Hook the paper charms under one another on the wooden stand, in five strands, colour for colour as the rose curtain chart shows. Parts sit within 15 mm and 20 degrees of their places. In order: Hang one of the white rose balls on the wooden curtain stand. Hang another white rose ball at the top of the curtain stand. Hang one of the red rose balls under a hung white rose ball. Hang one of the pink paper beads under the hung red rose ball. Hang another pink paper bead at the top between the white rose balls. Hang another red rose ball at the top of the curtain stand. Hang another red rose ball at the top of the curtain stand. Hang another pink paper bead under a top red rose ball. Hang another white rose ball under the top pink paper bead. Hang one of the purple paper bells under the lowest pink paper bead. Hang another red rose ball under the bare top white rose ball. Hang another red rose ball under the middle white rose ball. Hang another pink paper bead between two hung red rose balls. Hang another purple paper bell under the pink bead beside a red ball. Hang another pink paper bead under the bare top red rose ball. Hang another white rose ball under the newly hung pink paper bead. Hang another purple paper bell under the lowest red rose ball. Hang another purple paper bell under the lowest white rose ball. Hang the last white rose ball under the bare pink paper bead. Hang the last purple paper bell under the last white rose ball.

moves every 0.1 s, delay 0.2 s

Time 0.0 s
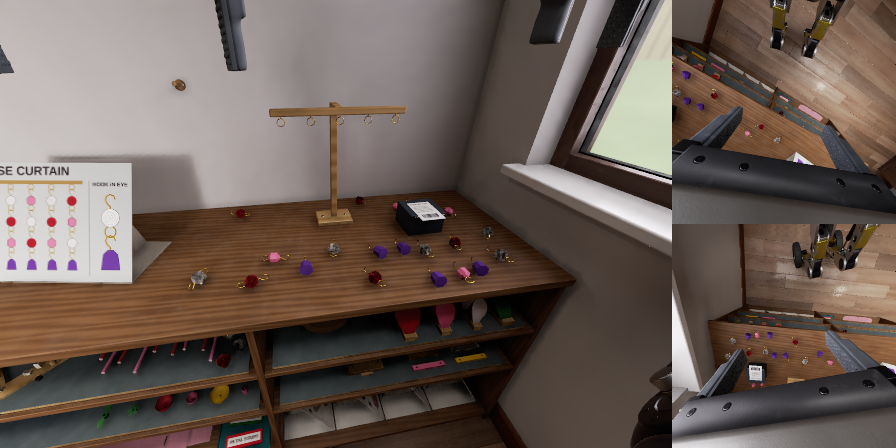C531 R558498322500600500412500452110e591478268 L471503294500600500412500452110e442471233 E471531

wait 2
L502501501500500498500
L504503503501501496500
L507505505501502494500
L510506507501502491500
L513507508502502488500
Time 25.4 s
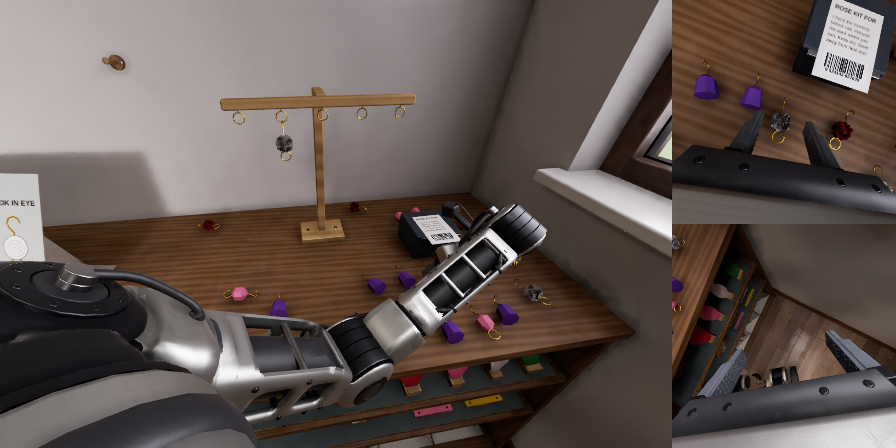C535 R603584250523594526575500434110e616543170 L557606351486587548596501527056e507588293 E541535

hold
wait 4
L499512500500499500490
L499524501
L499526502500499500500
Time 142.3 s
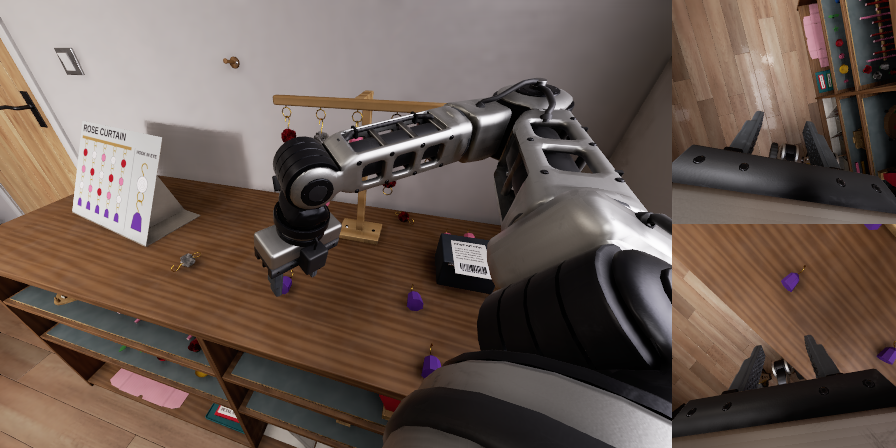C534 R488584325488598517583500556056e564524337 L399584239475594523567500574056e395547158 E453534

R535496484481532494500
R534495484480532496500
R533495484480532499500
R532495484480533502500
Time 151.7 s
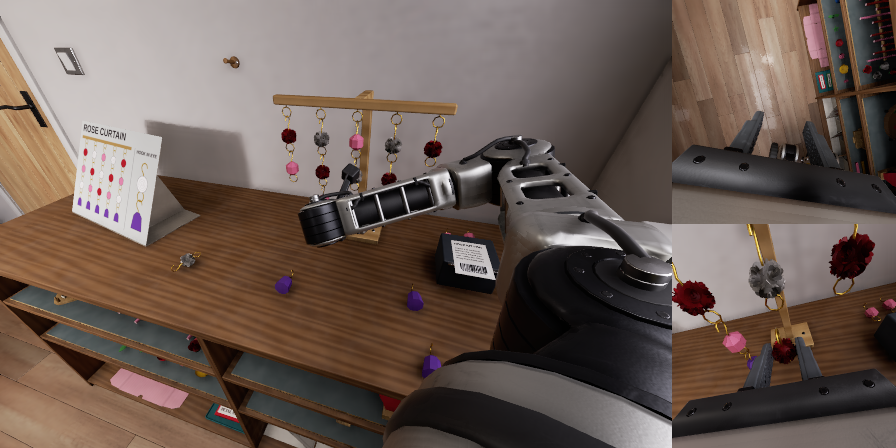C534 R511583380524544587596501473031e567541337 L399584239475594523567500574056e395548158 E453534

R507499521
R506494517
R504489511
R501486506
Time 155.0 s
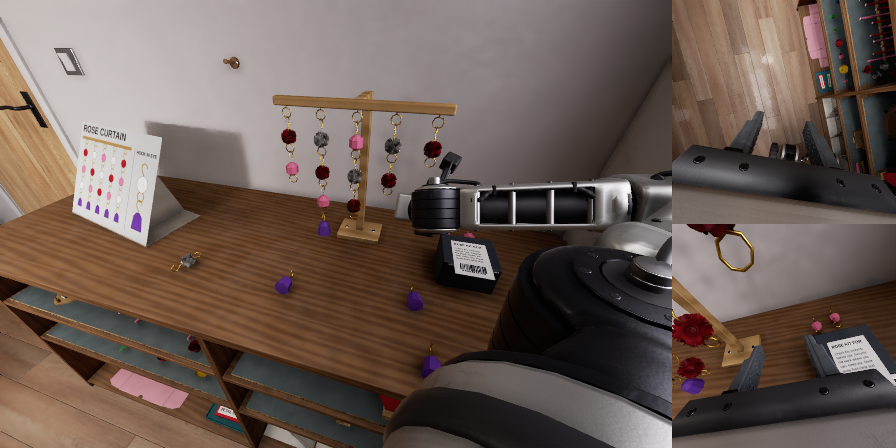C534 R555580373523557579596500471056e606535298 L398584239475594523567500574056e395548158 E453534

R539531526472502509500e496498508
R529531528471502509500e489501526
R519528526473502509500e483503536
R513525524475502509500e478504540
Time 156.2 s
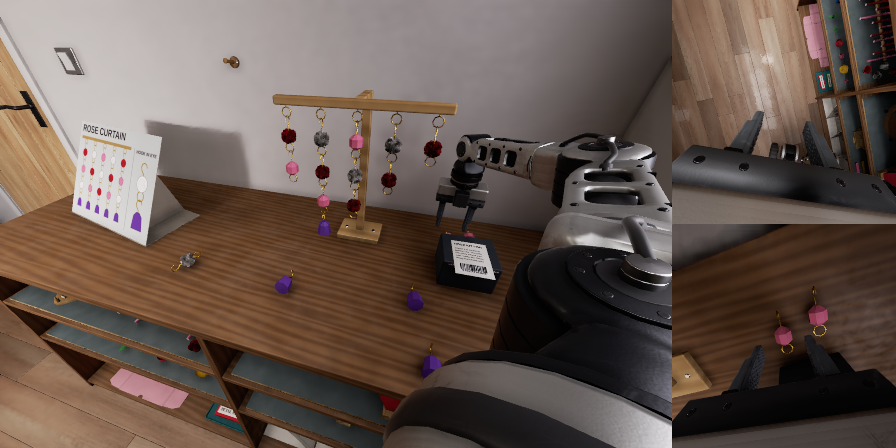C534 R580607398500600500594500465056e584538327 L399584239475594523567500574056e395548158 E453534

hold
hold
R500512500
R500524499
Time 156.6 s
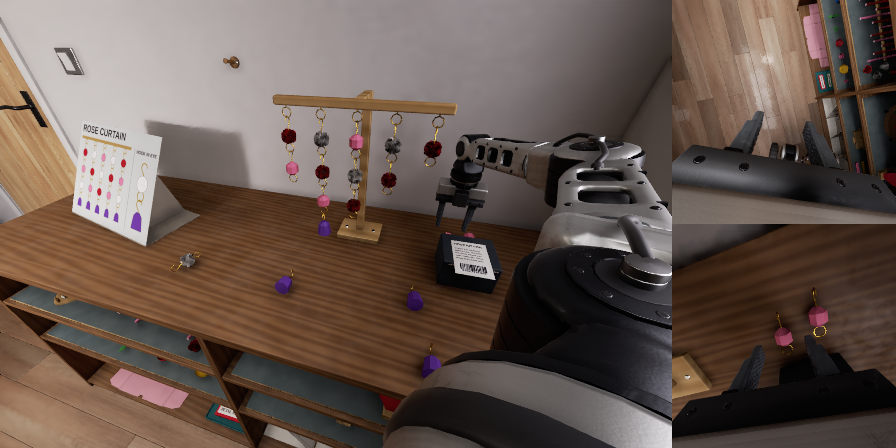C534 R580607398500600500594500465056e584538327 L399584239475594523567500574056e395548158 E453534

R500526499
R499522499
R500513499
R500504500
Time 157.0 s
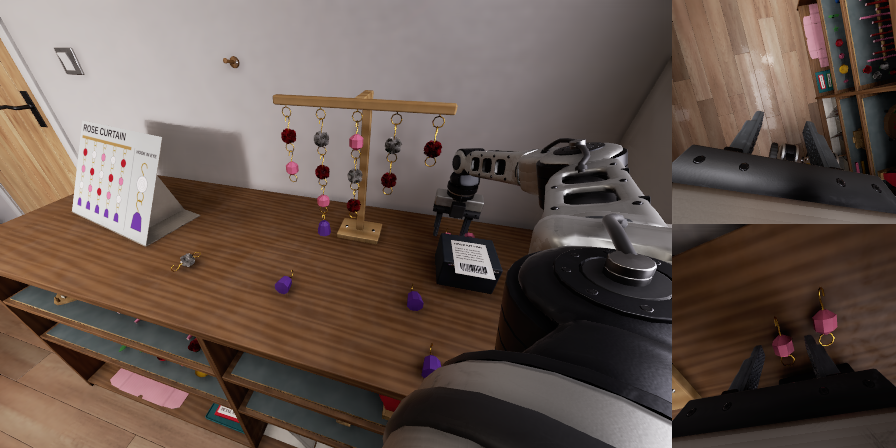C534 R580617397500600500594500465056e581540329 L399584239475594523567500574056e395548158 E453534

hold
hold
R500500500
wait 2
R500500500500500500466
hold
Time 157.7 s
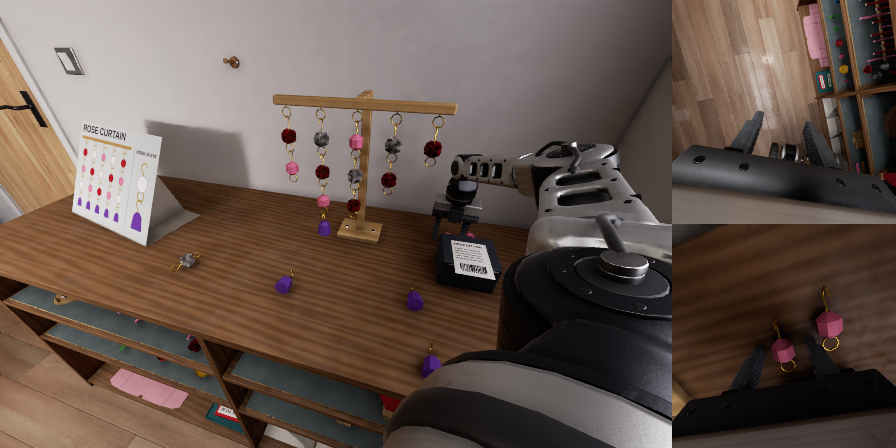C534 R580618397500600500594500465056e581540329 L399584239475594523567500574056e395548158 E453534

hold
hold
R500493500
R500480500
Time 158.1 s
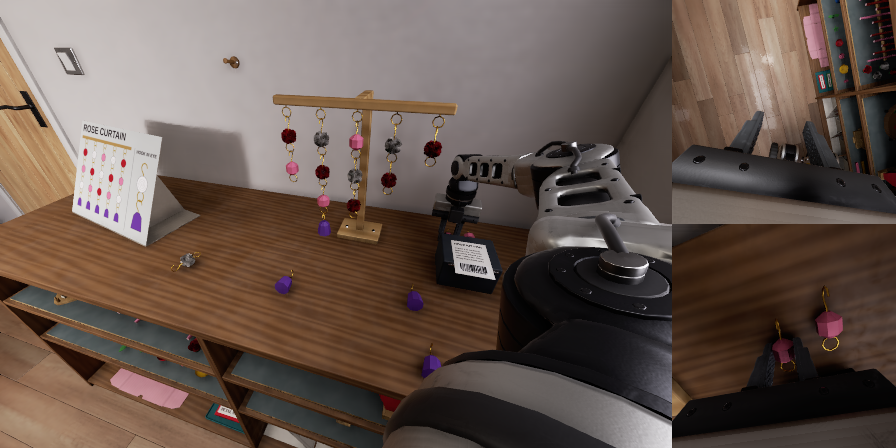C534 R580618397500600500594500465026e581540329 L399584239475594523567500574056e395548158 E453534

R499473502506500498500
R498473505515500494500
R497476507523499491500
R495482510530499489500
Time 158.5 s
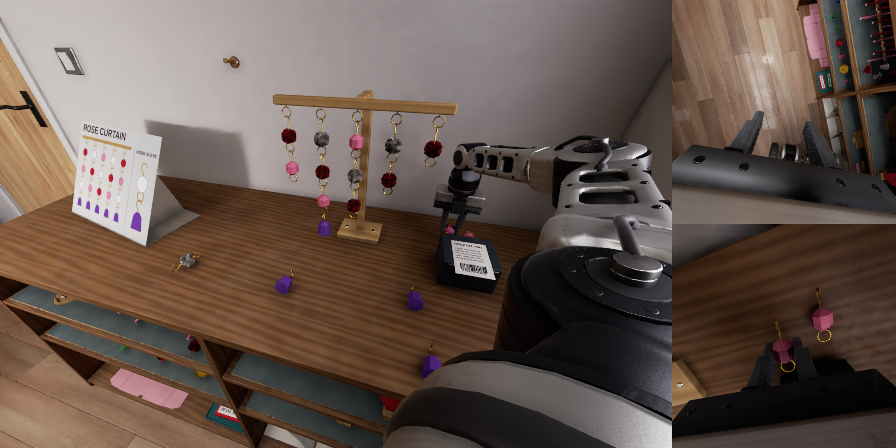C534 R580608398505599511594500465025e588537323 L399584239475594523567500574056e395548158 E453534

R494486510533498488500e524496473
R493487510533498489500e517498478
R492487509532498489500e509495487
R490487506531498489500
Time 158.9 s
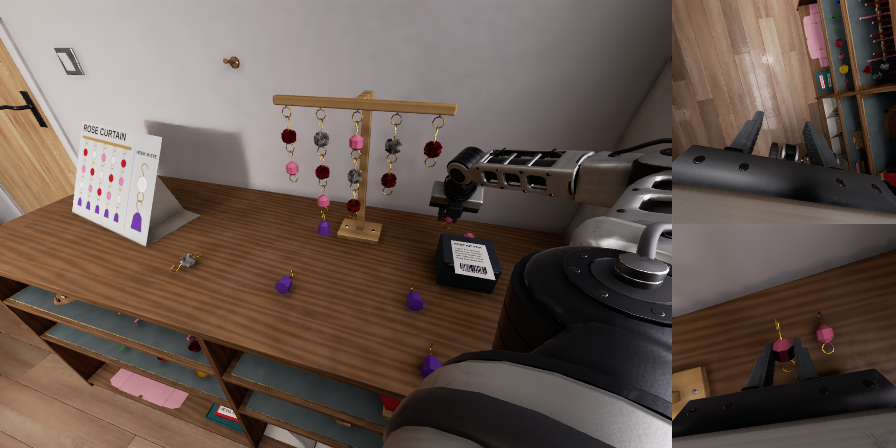C534 R578602402519585550594499466025e597535313 L399584239475594523567500574056e395548158 E453534

R488485503530498490500
R482484498531498490500
R472482491533498490500
R461481482532498491500
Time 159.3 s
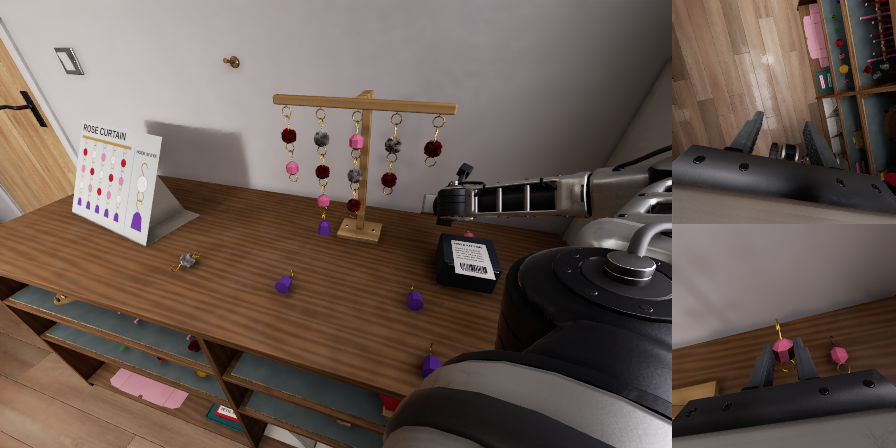C534 R572595403528544586595499469025e599534311 L399584239475594523567500574056e394548158 E453534

R453482474528499492500
R450485468522500493500
R451488465517500495500
R463492473511500497500
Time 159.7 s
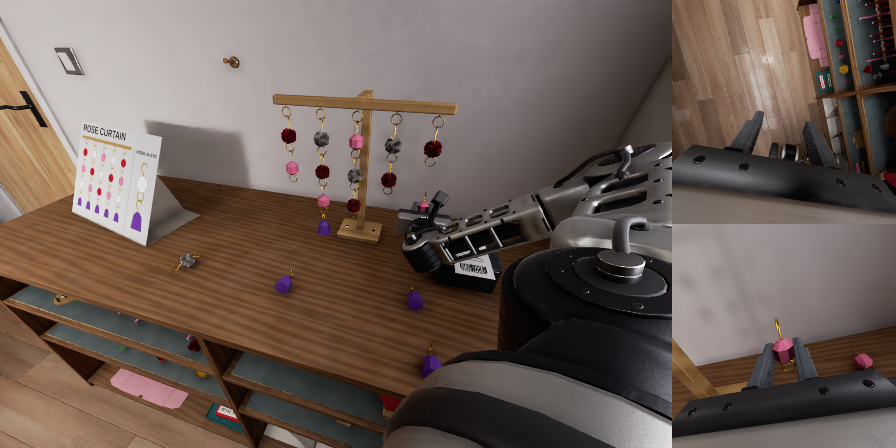C534 R555588394528506596596500472025e592537319 L399584239475594523567500574056e395548158 E453534

R481496486505501498500
R492498494502501499500
R494499495501500499500
R493499495502500499500
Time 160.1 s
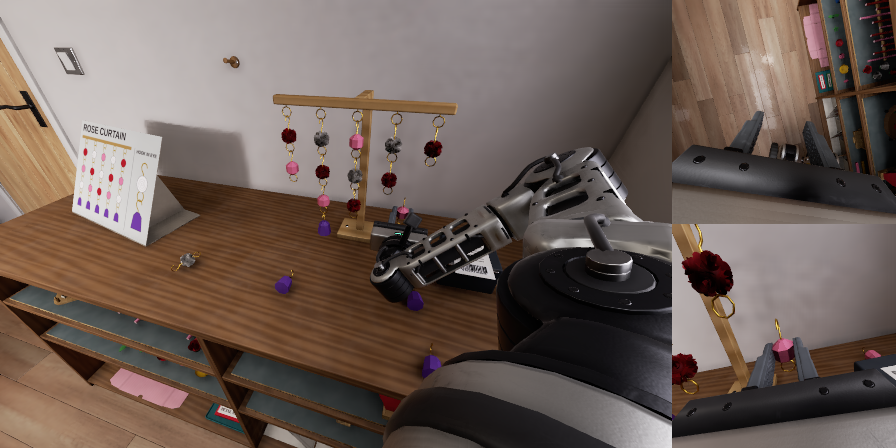C534 R541585384528492596596501472025e580542329 L399584239475594523567500574056e395548158 E453534

R493499495
R493499495501501499500
R493499495501500499500
R493499496502500500500
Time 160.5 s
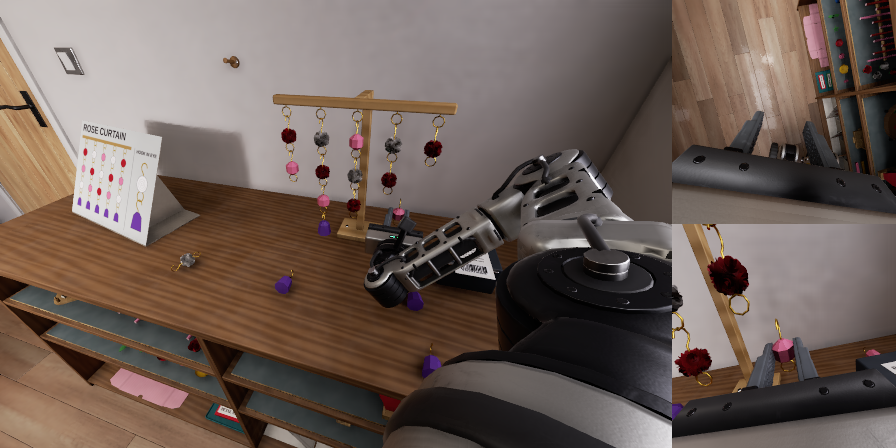C534 R539584382528489595596500472025e579543330 L399584239475594523567500574056e395548158 E453534

R493499496
R491499495501499500500e495505502
R491499494501499499500e500511498
R494499495502500499500e506516494
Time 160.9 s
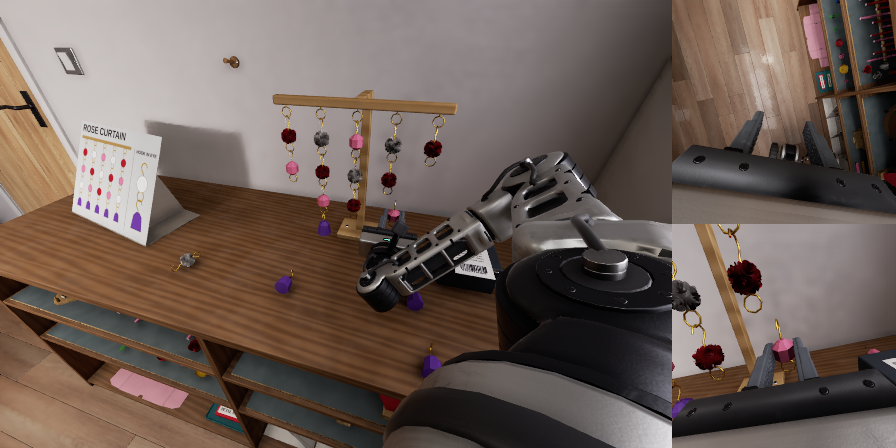C534 R535584380528487595596500472025e576545332 L399584239475594523567500574056e395548158 E453534

R494499495e506519492
R492498495502500499500e505520492
R493498494e505520491
R494498494502500500500e503518492
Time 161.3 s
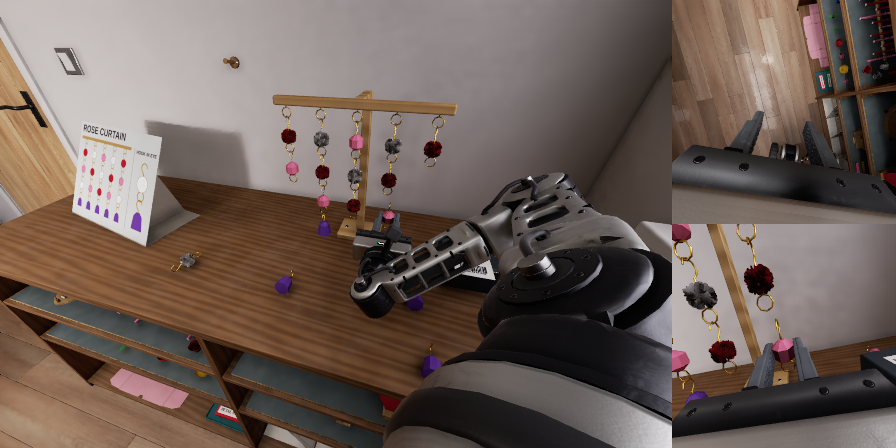C534 R531584377527485595596500473025e577554329 L398584239475594523567500574056e395548158 E453534

R495498495502500500500e501514494
R497499498
hold
hold
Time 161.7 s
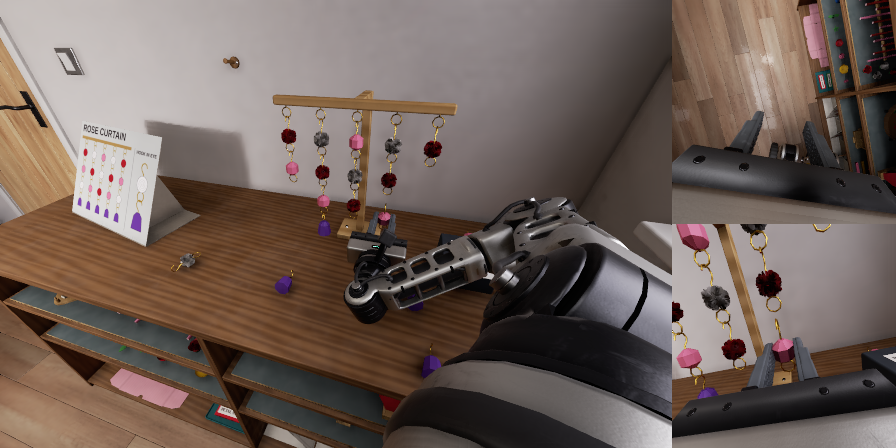C534 R529583375527483595596500472025e578559327 L399584239475594523567500574056e395548158 E453534

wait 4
R502500507
R504499514
R505499519
R506499521
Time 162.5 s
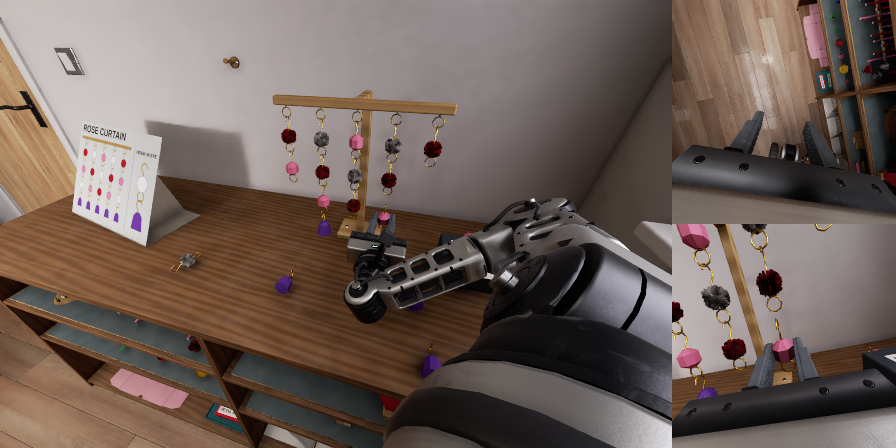C534 R530583377527483595596500472025e578559327 L399584239475594523567500574056e395548158 E453534

R505494518
R503489512
R501486505
R500487500
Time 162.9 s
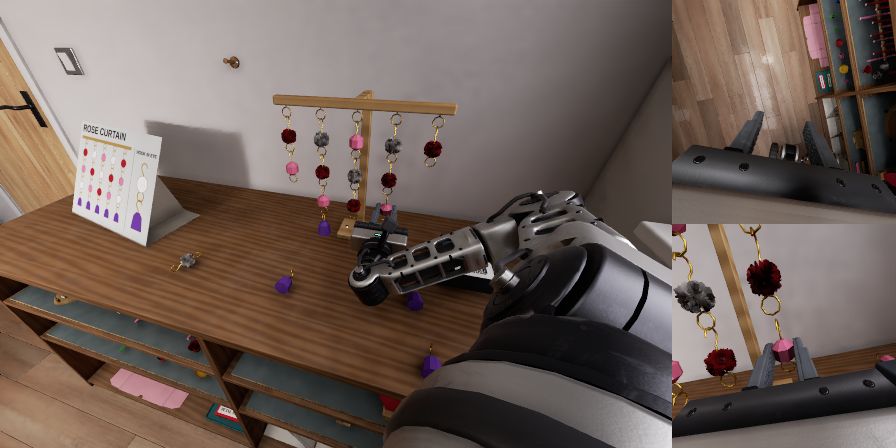C534 R532582385527482595596500472025e579556327 L399584239475594523567500574056e395548158 E453534

R499492496
R498498493
R498503492
R498506493
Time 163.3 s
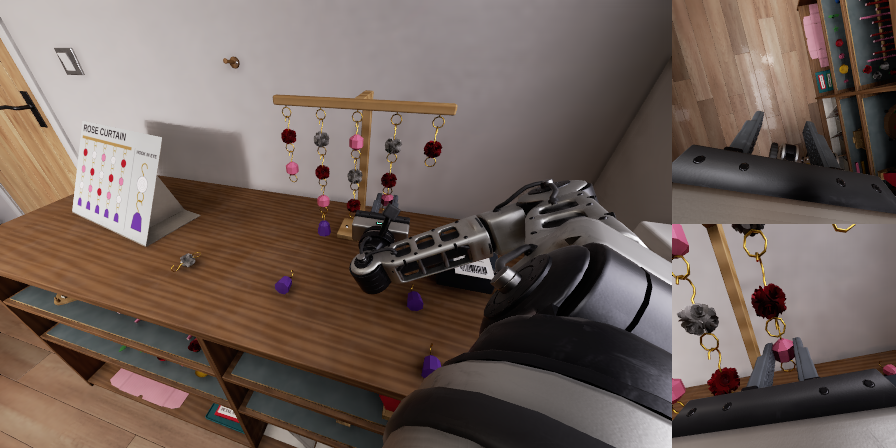C534 R532577386527483595596500472025e580552327 L399584239475594523567500574056e395548158 E453534

R498508495
R499507497
R500504499
hold
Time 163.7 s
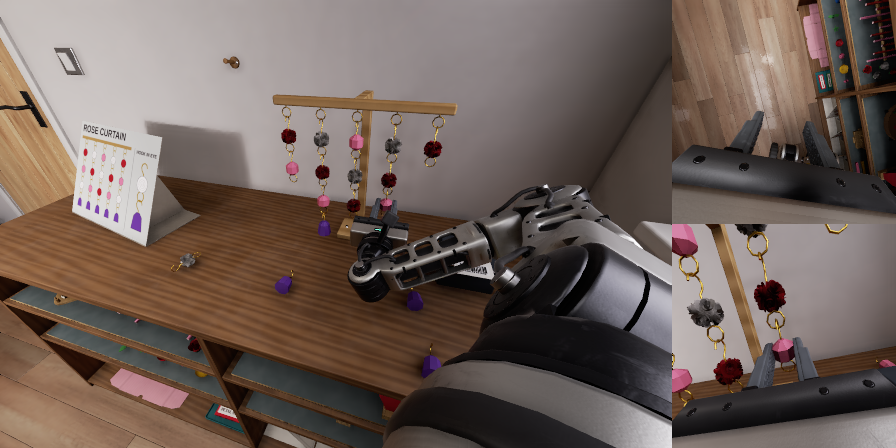C534 R531579382527483595596500472025e580555327 L399584239475594523567500574056e395548158 E453534

hold
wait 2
R500500500500500500530
hold
hold
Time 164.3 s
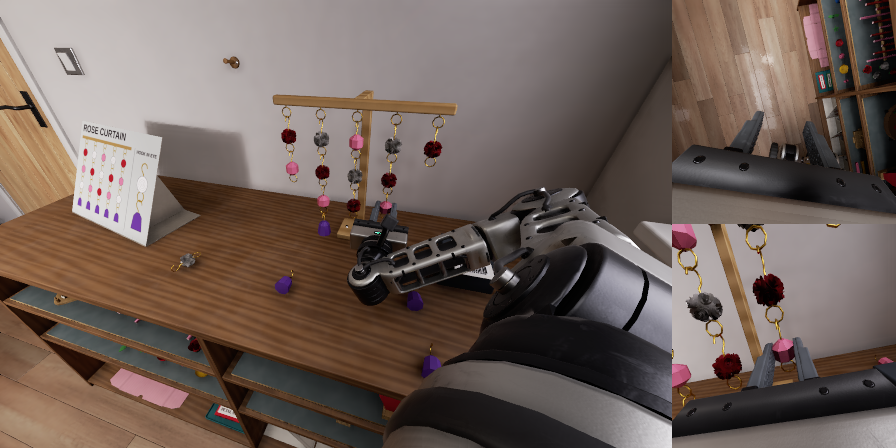C534 R531580382527483595596500472025e580555327 L399584239475594523567500574056e395548158 E453534

hold
R498501493
R494503481
R492507471497500501500e498516495
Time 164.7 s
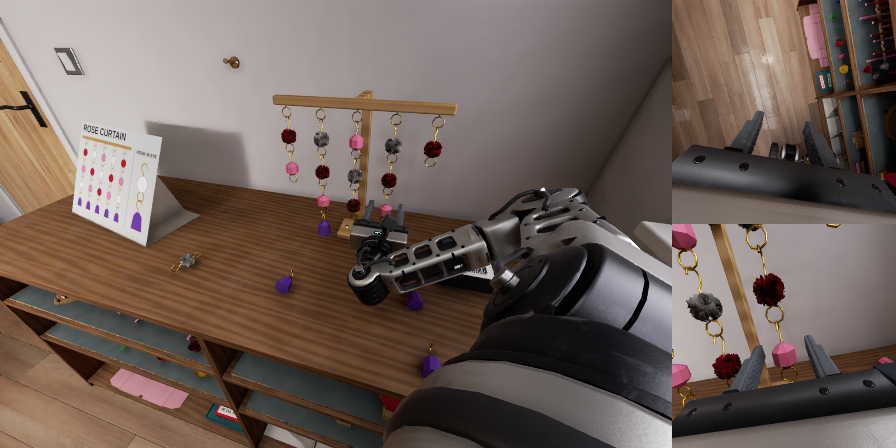C534 R531580382527483595596500472055e580555327 L399584239475594523567500574056e395548158 E453534

R493511467492500502500e504524487
R498514470486499504500e511520483
R506516480477499507500e515492492
R510517488470498508500
